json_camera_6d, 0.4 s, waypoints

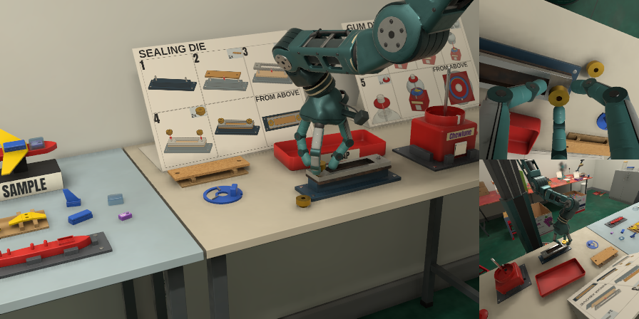R 163 7 1189, -4 93 36, -98 4 -21, 40, tips 0 -29 153, 24 14 152, -25 14 152. Base. Camera 517, -4 -93 -37
{"arm": {"position": [0.163, 0.007, 1.189], "rotation": [0.208, 0.358, -0.910, -0.977, 0.041, -0.208], "gripper": 0.040, "thumb": [0.000, -0.029, 0.153], "index": [0.024, 0.014, 0.152], "middle": [-0.025, 0.014, 0.152]}, "base": [0.000, 0.000, 0.000]}

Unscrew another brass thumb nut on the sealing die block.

{"arm": {"position": [0.162, 0.007, 1.189], "rotation": [-0.625, 0.308, -0.718, -0.781, -0.271, 0.563], "gripper": 0.040, "thumb": [0.000, -0.029, 0.153], "index": [0.024, 0.014, 0.152], "middle": [-0.024, 0.014, 0.153]}, "base": [0.000, 0.000, 0.000]}
